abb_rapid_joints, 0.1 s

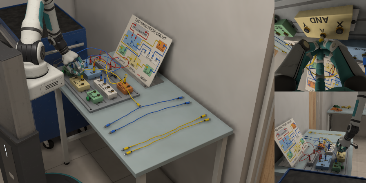R joints -41 39 123 -58 37 82, 446 162 99, 29 -44 -85, 95 25 19, 8, tips 0 -12 147, 11 -4 147, 8 10 148, -6 9 147, -11 -4 147. Torso joints 793. Base. Camera -770 -1561 1346, 58 59 -55, 71 -70 0
MoveAbsJ [-40.6,39.4,123.1,-58.4,37.4,82.0], vmax, fine, tool0;
g_MoveTo 7.6;
Set_thumb [0.0,-12.2,147.5];
Set_index [10.8,-3.7,147.3];
Set_middle [7.5,9.8,147.9];
Set_ring [-6.5,8.6,146.9];
Set_little [-10.6,-3.7,146.7];
Set_torso [793.0];
Set_base [0.0,0.0,0.0];

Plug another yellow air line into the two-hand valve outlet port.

MoveAbsJ [-36.0,36.7,124.5,-51.0,29.8,71.1], vmax, fine, tool0;
g_MoveTo 0.0;
Set_thumb [0.0,-9.8,146.3];
Set_index [9.3,-3.6,146.4];
Set_middle [6.4,8.5,147.0];
Set_ring [-6.9,-5.1,140.7];
Set_little [0.4,8.3,138.7];
Set_base [0.1,-0.2,0.0];
